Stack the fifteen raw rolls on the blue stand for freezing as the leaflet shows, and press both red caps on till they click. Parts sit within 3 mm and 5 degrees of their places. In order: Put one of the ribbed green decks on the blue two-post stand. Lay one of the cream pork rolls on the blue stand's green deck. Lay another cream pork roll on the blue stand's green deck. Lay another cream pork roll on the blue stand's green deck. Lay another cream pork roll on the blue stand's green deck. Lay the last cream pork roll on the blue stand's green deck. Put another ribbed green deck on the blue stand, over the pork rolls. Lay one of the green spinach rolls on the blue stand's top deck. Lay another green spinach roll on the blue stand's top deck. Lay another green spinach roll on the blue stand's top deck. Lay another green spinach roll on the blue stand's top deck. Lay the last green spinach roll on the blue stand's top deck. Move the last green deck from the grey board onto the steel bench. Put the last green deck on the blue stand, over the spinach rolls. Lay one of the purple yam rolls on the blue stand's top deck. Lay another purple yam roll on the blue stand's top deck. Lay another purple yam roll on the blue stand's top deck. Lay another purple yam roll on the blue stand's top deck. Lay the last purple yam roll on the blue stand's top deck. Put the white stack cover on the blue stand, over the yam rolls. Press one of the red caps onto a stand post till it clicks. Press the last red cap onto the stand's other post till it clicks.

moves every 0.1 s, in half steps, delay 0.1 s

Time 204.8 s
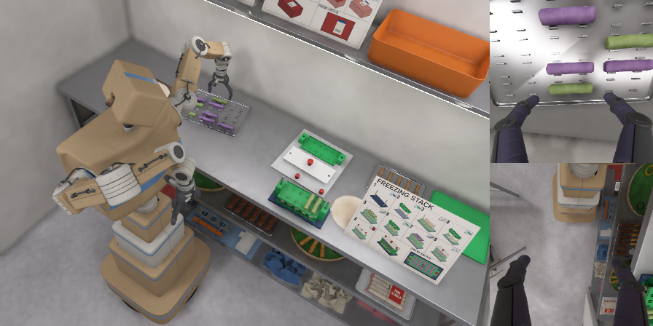C551 R472795430500600500553500585126t500426646i500574647e433709392 L495840643500600500407500537104t500561646i500440646e464744603

L499524497t500494500i500509501
L499530497t500498500i500503500
L499528497t500495501i500506501
L498522499t500501500i500501500
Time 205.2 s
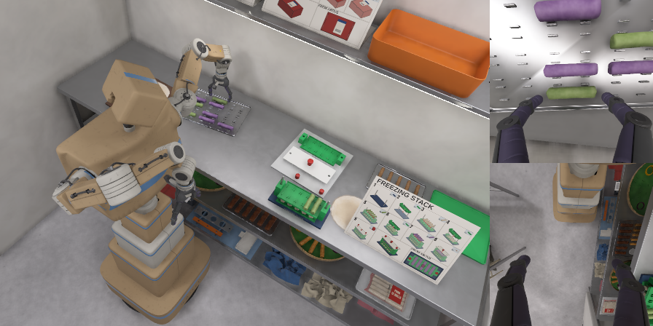C551 R472795430500600500553500585126t500426646i500574647e433709392 L495846642500600500407500537095t500557646i500446647e465747603

L497516498t500497500i500507500
L497508498t500501499i500500499
Lt500500499i500497499
hold
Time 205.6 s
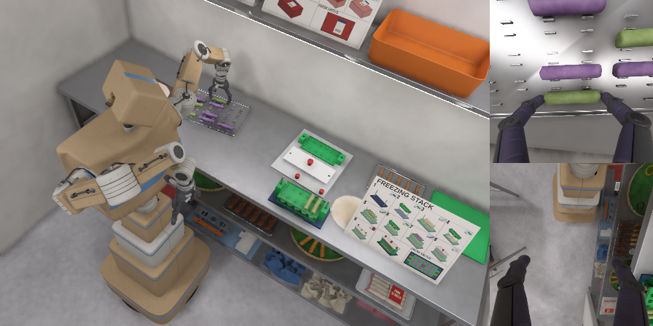C551 R472795430500600500553500585126t500426646i500574647e433709392 L495849642500600500407500537089t500555646i500449647e465750604

hold
Lt500494500i500505500
hold
Li500506500
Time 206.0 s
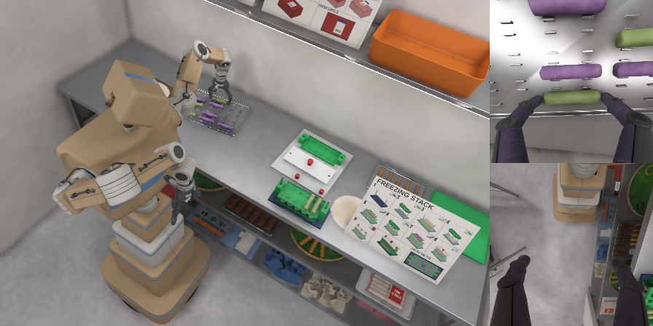C551 R472795430500600500553500585126t500426646i500574647e433709392 L495849642500600500407500537089t500553646i500448646e465750604

Lt500502500i500501500
Lt500498501i500506501
Lt500495501i500510501
L498490499i500509500
L497476498t500494500i500510500
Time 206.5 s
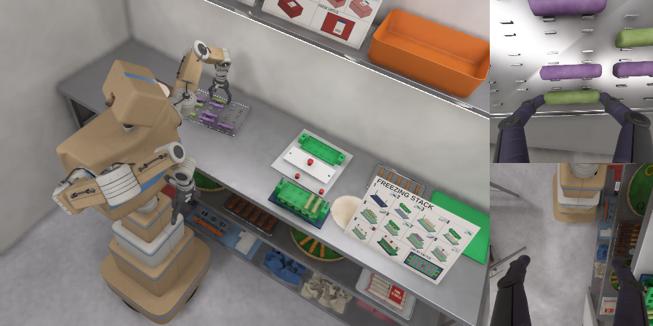C551 R472795430500600500553500585126t500426646i500574647e433709392 L495849642500600500407500537083t500552646i500452647e465750604

L497452498500504500500t500494500
L497426498500514500500t500493500
L503406488500526500500
L514396469499538502500
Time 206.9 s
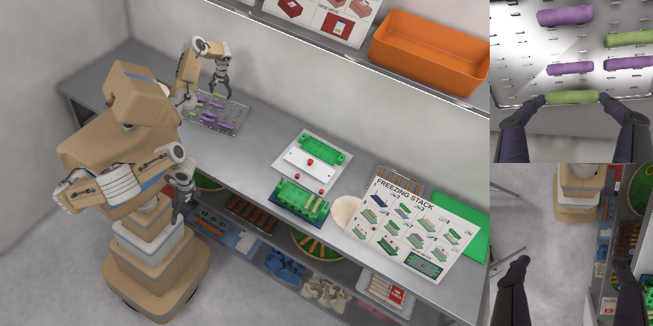C551 R472795430500600500553500585126t500426646i500574647e433709392 L495838642500600500410500544081t500550646i500453647e464744603

L530412441499546502500
L546446413498550499500t500494500i500509500
L558468392498552499500
L560480387497550501500
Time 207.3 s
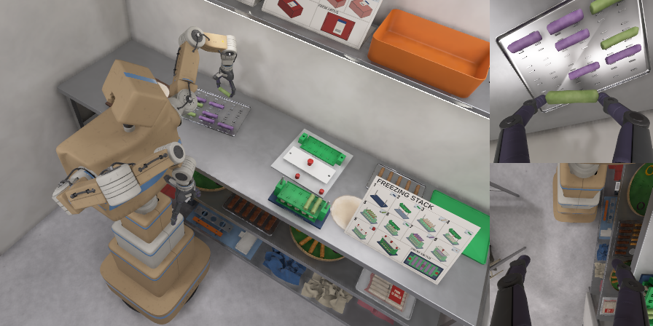C551 R472795430500600500553500585126t500426646i500574647e433709392 L503822628500600501430499571079t500549646i500454647e462730598

L561484385497550501500
L560484387498550499500
L558484388498550499500
L560484384498550499500t500494500i500509499
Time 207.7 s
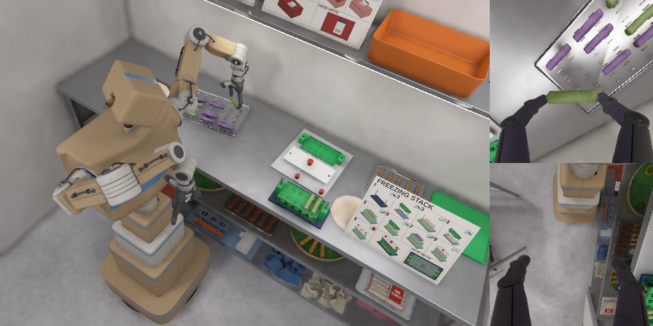C551 R472795430500600500553500585126t500426646i500574647e433709392 L517819604500600501460499592077t500549646i500455647e467725596

L560484387498548499500
L561484385497550501500
L560484387497550501500t500495500i500506500e579504474
L559484389497550498500t500496500i500504500e580492458
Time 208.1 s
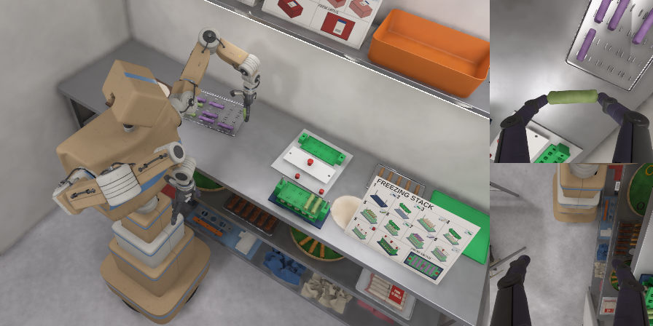C551 R472795430500600500553500585126t500426646i500574647e433709392 L531816580499600501496499600075t500548646i500456647e480726593

L559482389498550499500t500497500i500502500e580488449
L561482387498550499500t500498500i500502500e583490440
L559482391498546499500t500499500i500501500e577484431
L553484404497542498500e562478425
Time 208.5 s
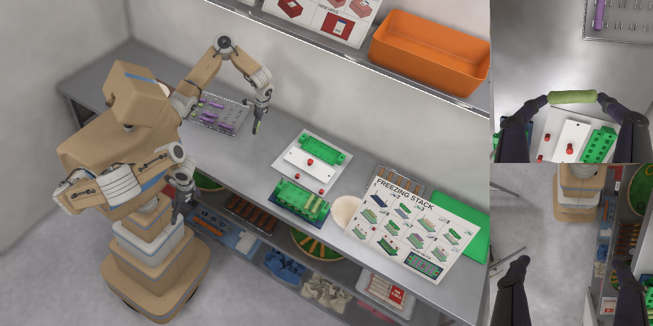C551 R472795430500600500553500585126t500426646i500574647e433709392 L544813557499600501532499595076t500548646i500456647e497724582

L540488424497534498500i500501500e543482437
L528488444497524498500t500499500
L515490470497514498500
L504494489
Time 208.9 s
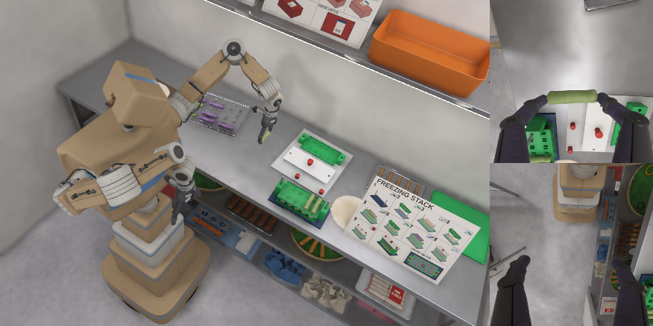C551 R472795430500600500553500585126t500426646i500574647e433709392 L552812542499600500552500586077t500549646i500455647e507719569

Lt500498500i500503500
Lt500497500i500504500
Lt500496500i500505500
hold
hold
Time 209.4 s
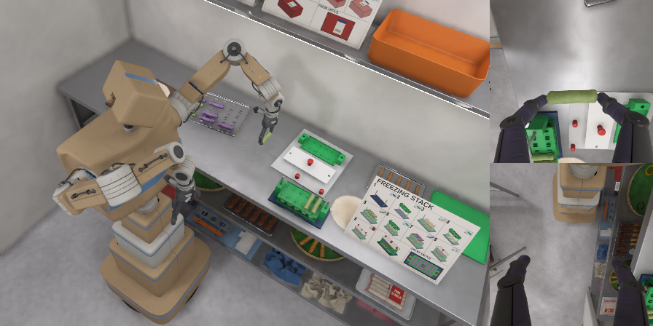C551 R472795430500600500553500585126t500426646i500574647e433709392 L552812541500600499553501585077t500548646i500455647e508719568

L496496502t500497500
Lt500498500i500504500
L497496501
Li500503500
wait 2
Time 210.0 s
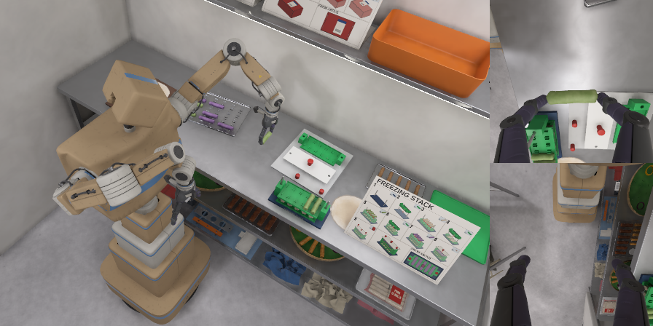C551 R472795430500600500553500585126t500426646i500574647e433709392 L552812542500600499553501585077t500548646i500455647e508719568

B503499500
B508496500
B514493500
B521491501
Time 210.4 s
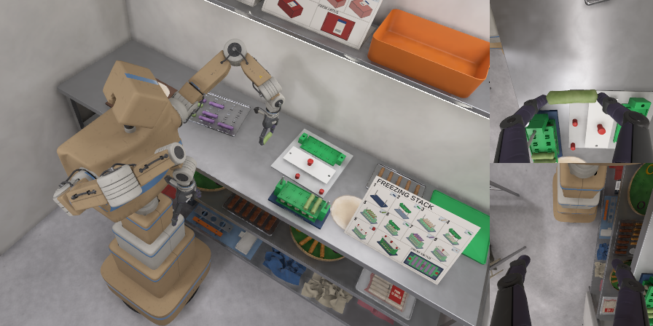C551 R473795429500600500553500585126t500426646i500574647e434709391 L554812540500600499553501585077t500548646i500455647e509719566

B526489501
B531486500
B536483500
B541481501
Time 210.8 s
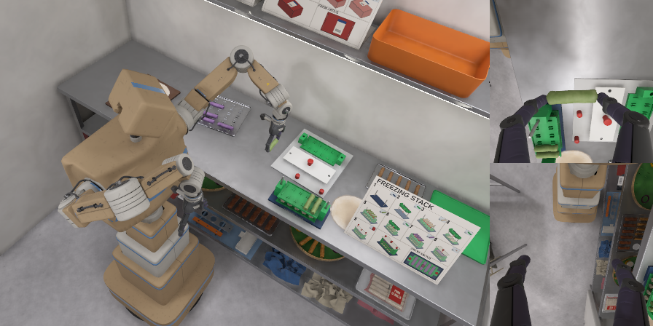C551 R480795418500600500553500585126t500426646i500574647e440709381 L561812529500600499553501585077t500548646i500455647e515719557

B542481501
L497496501 B545480501
B547479501
B547479500
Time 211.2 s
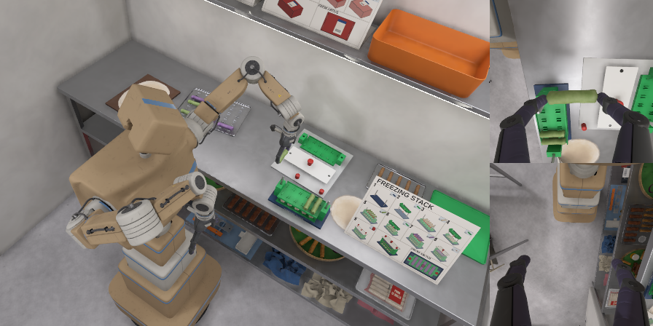C551 R492795401500600500553500585126t500426646i500574647e452709365 L572811513500600499553501585077t500548646i500455647e526719541

B546479500
B544480501
B543481501
B540482501
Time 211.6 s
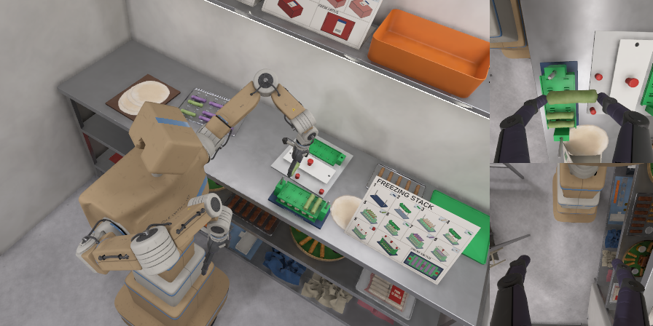C551 R504795383500600500553500585126t500426646i500574647e464709347 L584811495500600500552501585077t500548646i500455647e537719523

R497498501 B536483501
B530486500
B526488500
B520491500
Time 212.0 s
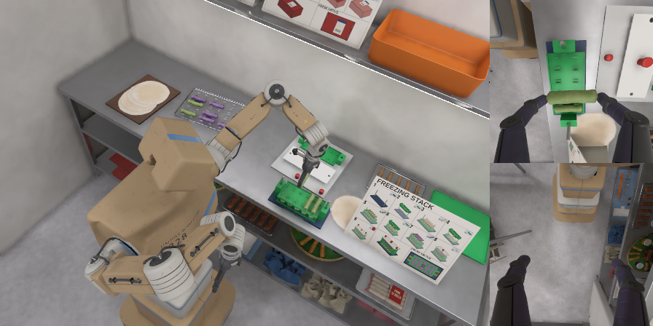C551 R513796370500600500553500585126t500426646i500574647e473709333 L592811482500600500552501585077t500548646i500455647e546719510

B515493500
B508497500
hold
hold
